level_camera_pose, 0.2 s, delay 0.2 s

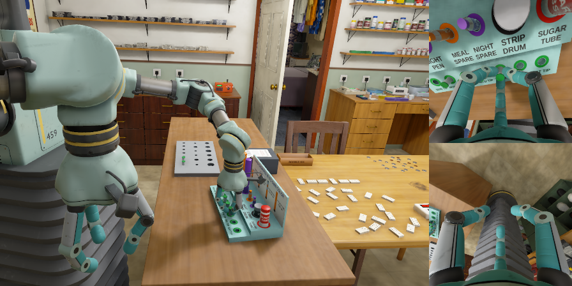R -136 290 321, 1 100 0, -99 1 -16, 43, tips 0 -29 147, 26 15 147, -25 15 146. L 78 552 801, 2 100 3, 47 2 -88, 9, tips 0 12 146, 11 -7 146, -11 -6 146. Base. Camera 592, 2 37 93, 100 -4 0
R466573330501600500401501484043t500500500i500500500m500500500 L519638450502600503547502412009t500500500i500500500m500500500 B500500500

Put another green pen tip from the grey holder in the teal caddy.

L520640450502600503547502412000t500495497i491504495m508504496
